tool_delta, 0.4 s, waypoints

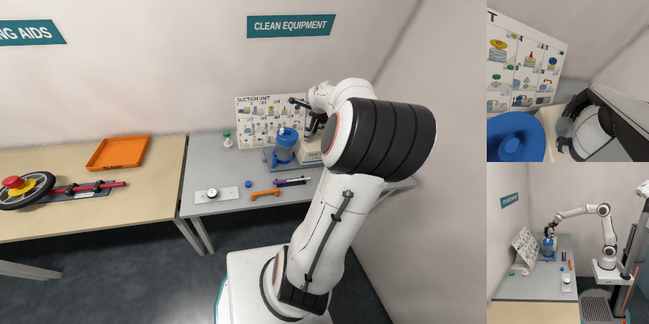R 340 520 669, 0 100 0, 60 0 80, 43, tips 21 34 176, 34 98 178, 9 98 178, -14 61 79, -31 60 72. Base. Camera 691, 0 74 68, 100 0 0

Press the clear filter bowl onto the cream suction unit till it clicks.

R500500509500500500485t503531492i498485496m499484495r500500500l501499501 B500500500
